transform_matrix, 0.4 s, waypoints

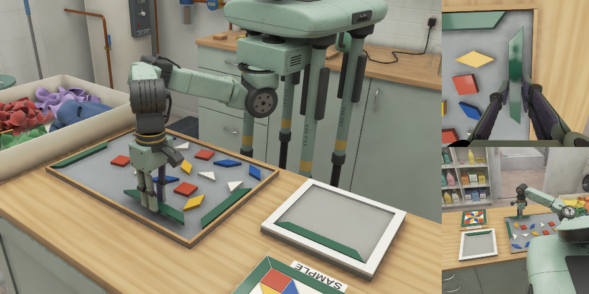R 762 172 49, 0 0 -100, 99 13 0, 23. Base. Camera 1187 822 576, -62 -64 -46, -72 69 1
matrix: -0.133 0.991 0.002 0.762 0.991 0.133 0.004 0.172 0.004 0.003 -1.000 0.049; gripper: 0.023
base: 0.000 0.000 0.000

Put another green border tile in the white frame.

matrix: 0.317 0.949 -0.001 0.689 0.949 -0.317 -0.002 0.234 -0.002 0.000 -1.000 0.079; gripper: 0.020
